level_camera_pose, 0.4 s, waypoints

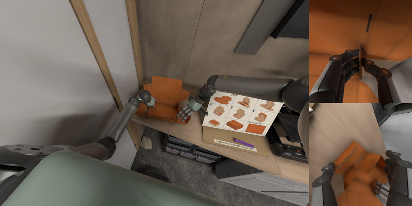R 228 620 416, -33 94 -7, -74 -30 -60, 126, tips 0 -75 144, 23 69 147, 0 69 147, -23 69 147. L -34 669 559, 11 87 47, -98 1 21, 0, tips 0 8 144, 23 -9 147, 0 -6 147, -23 -4 144. Base. Camera 716, 0 77 64, 100 0 0
R557655354467594493426470440126t500500500i500500500m500500500r500500500 L492667390511587547402501521000t500500500i500500500m500500500r500500500 B500500500

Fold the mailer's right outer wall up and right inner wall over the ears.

R559657351471595491441475423126t500503502i500503500m500503500r500503500 L492671389511588546402501521000t500471482i500516492m500519491r500511495
